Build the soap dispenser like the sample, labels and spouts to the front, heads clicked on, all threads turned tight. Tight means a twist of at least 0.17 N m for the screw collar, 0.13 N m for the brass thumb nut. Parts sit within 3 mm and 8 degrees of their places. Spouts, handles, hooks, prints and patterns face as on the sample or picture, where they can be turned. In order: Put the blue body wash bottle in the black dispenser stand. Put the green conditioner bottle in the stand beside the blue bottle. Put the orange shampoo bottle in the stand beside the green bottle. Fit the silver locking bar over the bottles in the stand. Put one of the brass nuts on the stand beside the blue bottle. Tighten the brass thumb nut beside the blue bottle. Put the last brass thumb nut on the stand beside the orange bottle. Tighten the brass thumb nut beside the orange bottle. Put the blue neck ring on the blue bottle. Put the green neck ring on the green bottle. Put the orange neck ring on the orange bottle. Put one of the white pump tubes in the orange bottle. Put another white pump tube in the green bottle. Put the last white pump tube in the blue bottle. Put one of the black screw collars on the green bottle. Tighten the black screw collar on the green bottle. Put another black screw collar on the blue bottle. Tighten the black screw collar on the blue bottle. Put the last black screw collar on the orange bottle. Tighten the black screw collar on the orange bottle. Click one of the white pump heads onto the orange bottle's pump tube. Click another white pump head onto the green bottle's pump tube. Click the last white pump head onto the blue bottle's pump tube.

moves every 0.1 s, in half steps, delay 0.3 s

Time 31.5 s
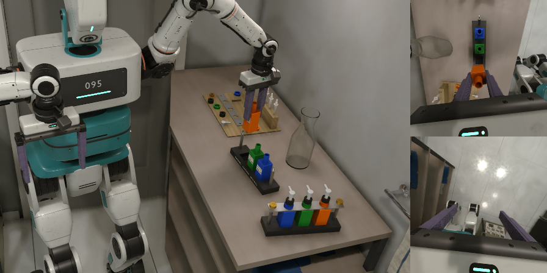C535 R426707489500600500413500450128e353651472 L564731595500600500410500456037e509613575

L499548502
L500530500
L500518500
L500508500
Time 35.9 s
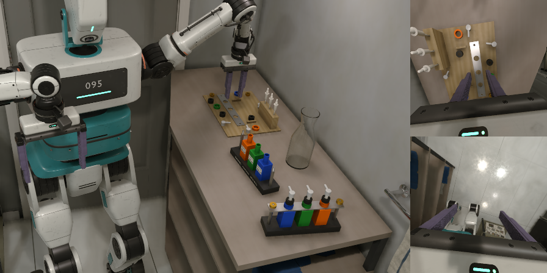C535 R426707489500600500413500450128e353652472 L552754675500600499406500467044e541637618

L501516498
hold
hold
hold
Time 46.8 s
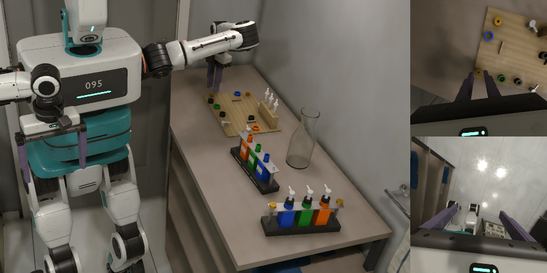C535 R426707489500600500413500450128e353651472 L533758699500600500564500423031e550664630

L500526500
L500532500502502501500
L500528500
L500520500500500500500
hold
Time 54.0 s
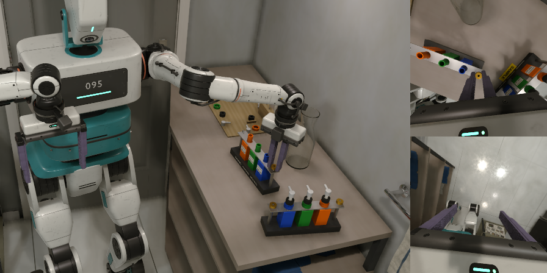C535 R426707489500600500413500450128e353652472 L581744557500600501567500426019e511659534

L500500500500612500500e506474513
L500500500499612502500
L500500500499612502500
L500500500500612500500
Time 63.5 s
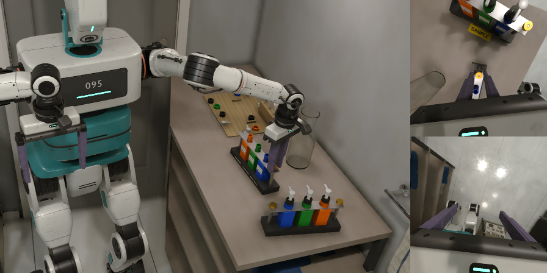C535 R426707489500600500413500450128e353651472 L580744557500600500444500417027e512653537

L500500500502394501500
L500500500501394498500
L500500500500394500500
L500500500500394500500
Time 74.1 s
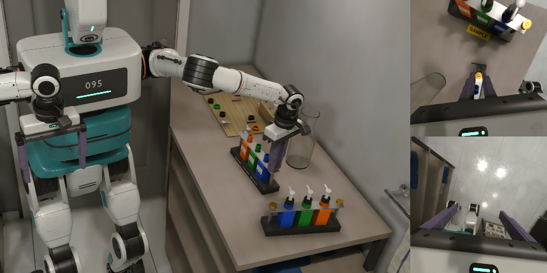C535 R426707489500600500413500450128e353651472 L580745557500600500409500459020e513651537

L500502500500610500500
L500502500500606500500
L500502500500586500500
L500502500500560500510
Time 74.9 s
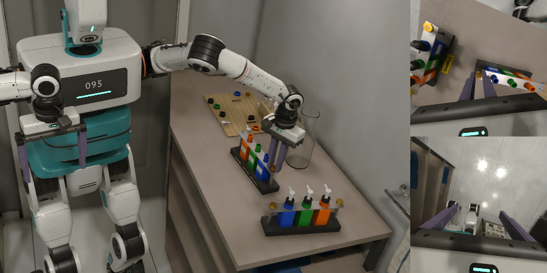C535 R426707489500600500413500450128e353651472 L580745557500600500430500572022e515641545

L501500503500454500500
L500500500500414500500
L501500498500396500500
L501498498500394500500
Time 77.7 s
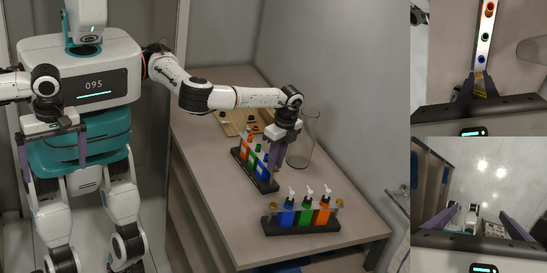C535 R426707489500600500413500450128e353651472 L580745557500600500572500570020e511667531

hold
L500500500500546500490
L500500500500590500500
L500500500500604500500e503482505
L500500500500606500500
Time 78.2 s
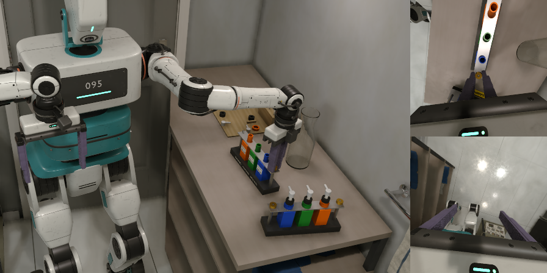C535 R426707489500600500413500450128e353652472 L580745557500600500581500559020e511667531

L500500500500608500500
L500500500500608500500
L500500500500606500500
L500500500500606500500
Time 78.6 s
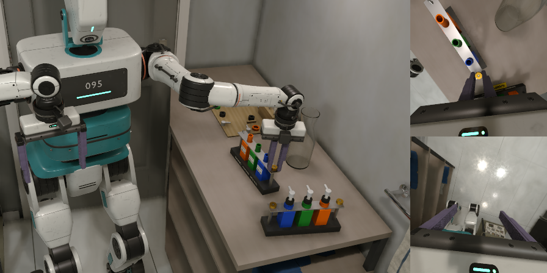C535 R426707489500600500413500450128e353652472 L580745557500600500596500472020e511663532

L500500500500606500500e502478507
L500500500500606500500
L500500500500606500500
L500500500500606500500
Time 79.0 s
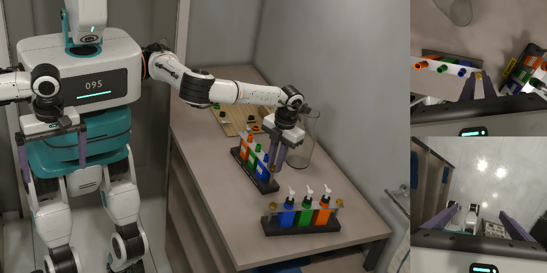C535 R426707489500600500413500450128e353651472 L580745557500600500545500411020e511660533

L500500500500608500500
L500500500500608500500
L500500500500606500500
L500500500500606500500e506474513
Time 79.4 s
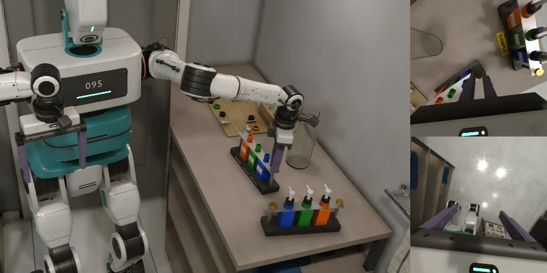C535 R426707489500600500413500450128e353651472 L580745557500600500475500403020e512656535

L500500500499606502500
L500500500499606502500
L500500500500608500500
L500500500499608502500
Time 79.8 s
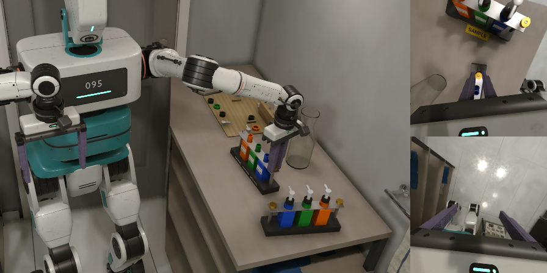C535 R426707489500600500413500450128e353651472 L580745557500600500408500461020e513651537

L499500502499606502500
L499500502500602500500
L500500500500584500500
L500500500500560500510
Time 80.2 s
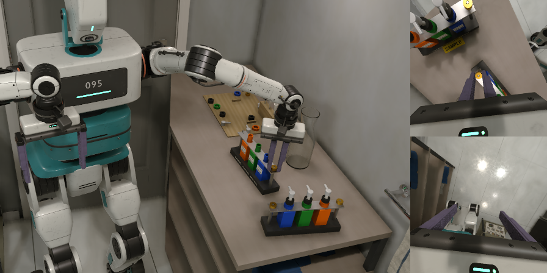C535 R426708489500600500413500450128e353651472 L580745557500600500405500531020e514646541

L500500500500532500507
hold
hold
L500500500500492500500
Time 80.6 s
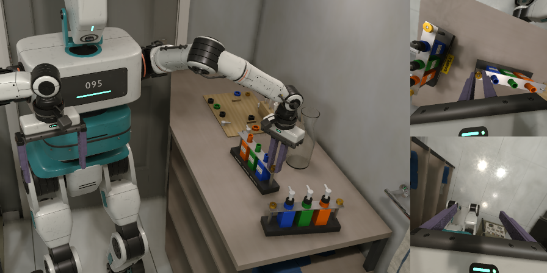C535 R426707489500600500413500450128e353651472 L580745557500600500430500571022e515642543

L500500500500454500500
L500500500500412500500
L500500500500394500500
L500500500500390500500
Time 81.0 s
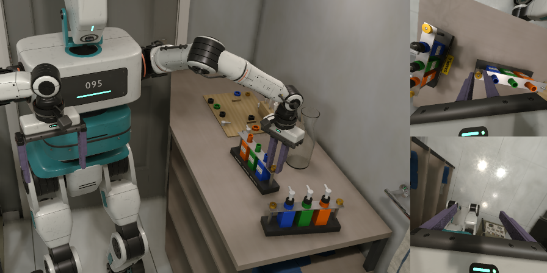C535 R426707489500600500413500450128e353651472 L580745557500600500420500560027e515644542

L500500500500390500500
L500500500500392500500
L501502498500392500500
L500502500500392500500
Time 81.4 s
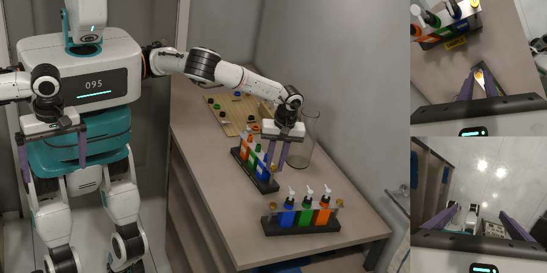C535 R426707489500600500413500450128e353651472 L580745557500600500404500472027e513650538

L500500500500392500500
L500500500500390500500e497512495
L500500500500390500500
L500500500500392500500
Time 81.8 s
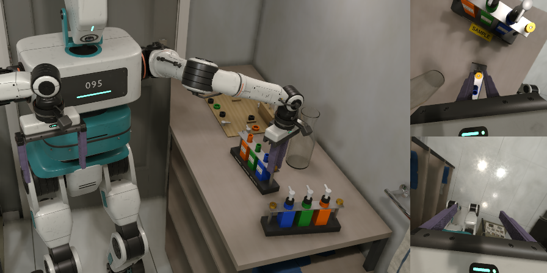C535 R426707489500600500413500450128e353651472 L580745557500600500447500415027e512655535

L500500500500392500500
L500500500500390500500
L502500501500390500500
L500500500502392501500
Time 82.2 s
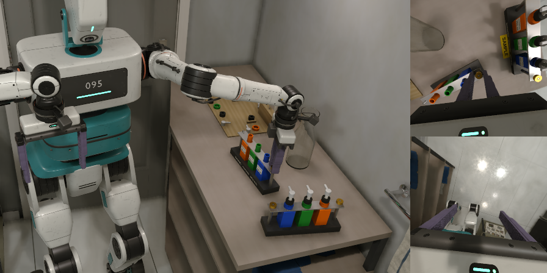C535 R426707489500600500413500450128e353651472 L580745557500600500538500407027e512659534

L500500500502392501500
L500500500500392500500
L500500500501392498500e497508497
L500500500500390500500
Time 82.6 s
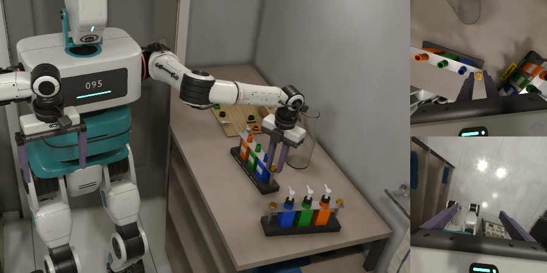C535 R426707489500600500413500450128e353651472 L580745557500600500594500466027e511663532

L500500500500390500500
L500502500500392500500
L500500500500392500500
L500500500500394500500
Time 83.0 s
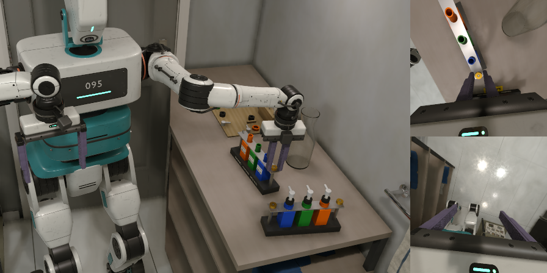C535 R426707489500600500413500450128e353652472 L581745557500600500588500547027e511666532

L500500500500414500500
L500500500500438500486
L500500500500468500500
L500500500500490500500
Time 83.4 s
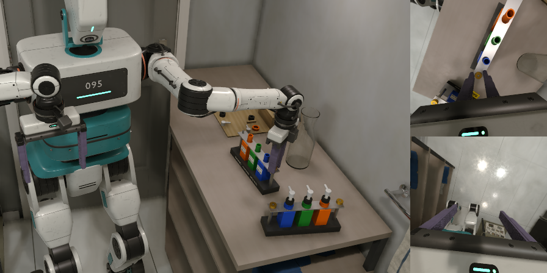C535 R426707489500600500413500450128e353652472 L581745557500600500536499593027e510669531

hold
hold
hold
hold
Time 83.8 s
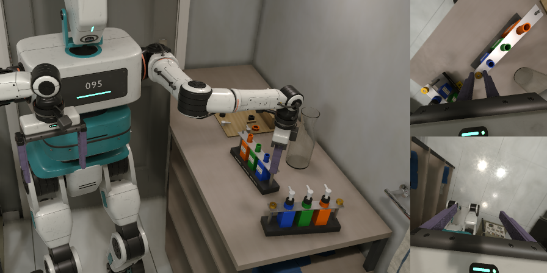C535 R426707489500600500413500450128e353652472 L580745557500600500527500596019e510669531

hold
L500500500500548500490e503488503
L500500500500598500500
L500500500500612500500
L500500500500612500500
L499500502500614500500
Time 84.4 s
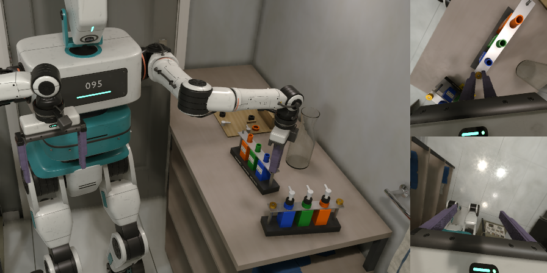C535 R426707489500600500413500450128e353651472 L580745557500600500560500580019e510668531

L499500502500614500500e504482506
L499500502500614500500
L500500500500614500500
L500500500500614500500
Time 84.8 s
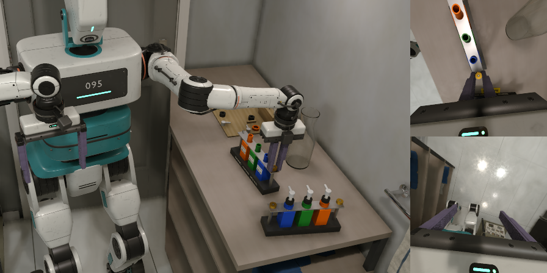C535 R426708489500600500413500450128e353651472 L580745557500600500600500506019e511665532

L500500500500614500500
L500500500502612501500e504480508
L500500500502612501500
L500500500500614500500
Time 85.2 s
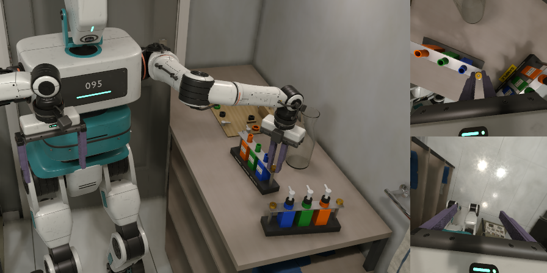C535 R426707489500600500413500450128e353651472 L580745557500600500561500421019e511662533

L500500500499614502500
L500500500499614502500
L500500500500614500500
L500500500500614500500
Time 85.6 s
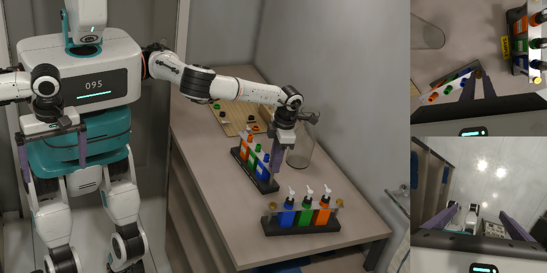C535 R426707489500600500413500450128e353652473 L580745557500600500489500401019e512657534

L500500500500614500500e506474513
L500500500500614500500
L500500500500610500500
L500500500500598500500
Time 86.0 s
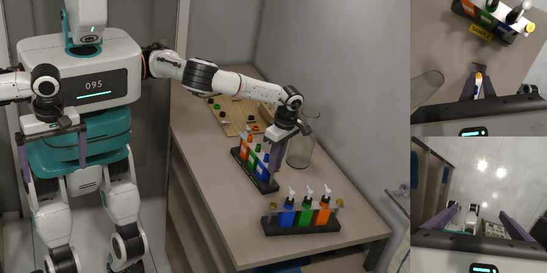C535 R426707489500600500413500450128e353651472 L580745557500600500411500454019e513653537

L500500500500584500500
L500500500500568500500
L500500500500552500500
L500500500499530502500
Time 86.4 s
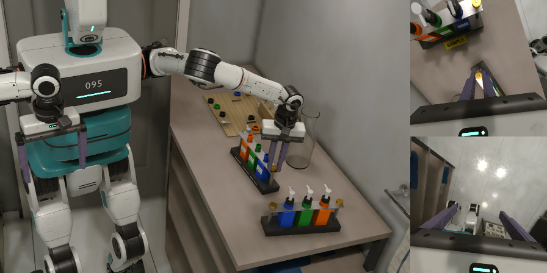C535 R426707489500600500413500450128e353651472 L580745557500600500401500515019e513648539

hold
L500500500500506500500
hold
hold
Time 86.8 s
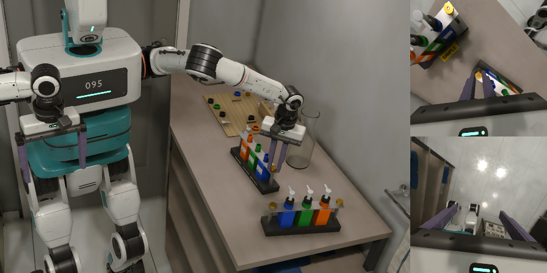C535 R426707489500600500413500450128e353651472 L580745557500600500407500537019e514646541

L500500500500504500511
hold
hold
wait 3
L500492500
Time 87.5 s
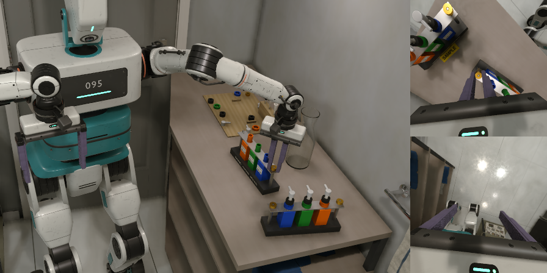C535 R426707489500600500413500450128e353651472 L580745557500600500407500538023e514646541

L500478500
L499462516500494500500
L498448544500482500500
L496458573500472500500
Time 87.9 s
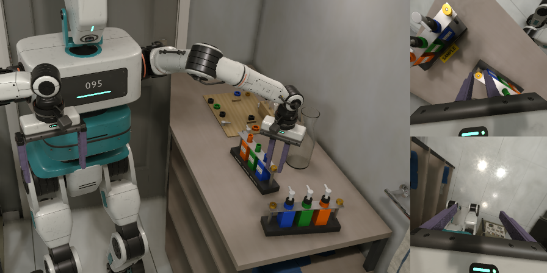C535 R426707489500600500413500450128e353651472 L580744557500600500408500539030e514645541

L496484594500462500500
L494504604500456500500
L495508608502456501500
L495508608502456501500
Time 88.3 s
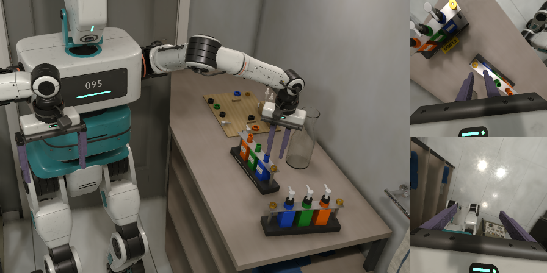C535 R426707489500600500413500450128e353651472 L580735569500600500403500523030e515640545

L495508608500456500500
L495508608500456500500
L495508608502458501500
L493508607502456501500
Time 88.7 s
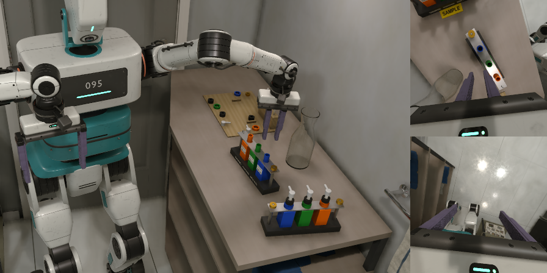C535 R426707489500600500413500450128e353651472 L578737596500600500401500485030e525639553

L494508606502456501500
L496508606501456498500
L495508608501456498500
L495508608502458501500
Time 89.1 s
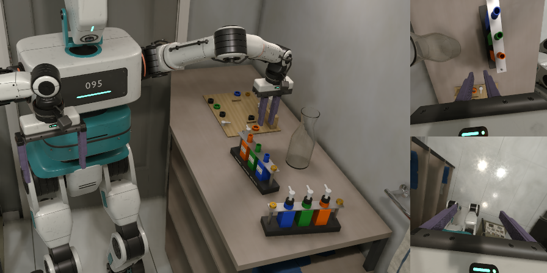C535 R426707489500600500413500450128e353651472 L577738617500600500410499456030e536641565

L495508608502458501500
L495508608503456499500
L495508608501456498500
L496508606500456500500
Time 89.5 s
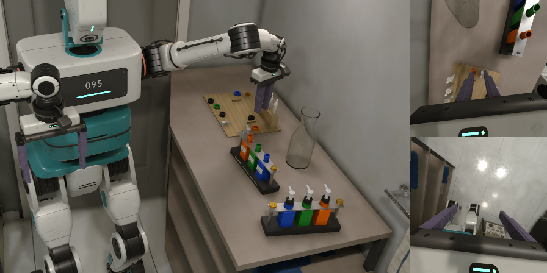C535 R426707489500600500413500450128e353651472 L576740641499600500430499429030e546645581

L496508606502456501500
L495506608503456499500
L495506608501458498500
L495508608501458498500
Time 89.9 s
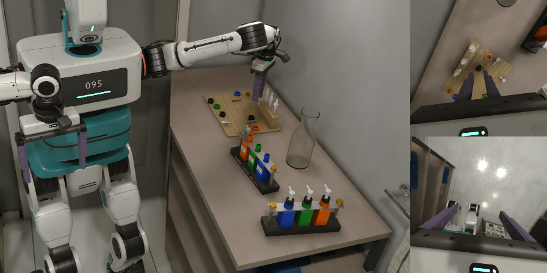C535 R426707489500600500413500450128e353651472 L574742668499600500462499407030e552652600

L495508608503456499500
L495520602503458499500
L497540590503464499500
L499552565501474498500
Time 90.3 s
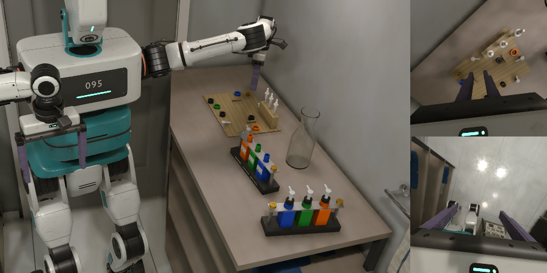C535 R426707489500600500413500450128e353651472 L573743690499600500491500400030e552663622

L500554532501488498500
L501542509
L502526501503500499500
L500514500
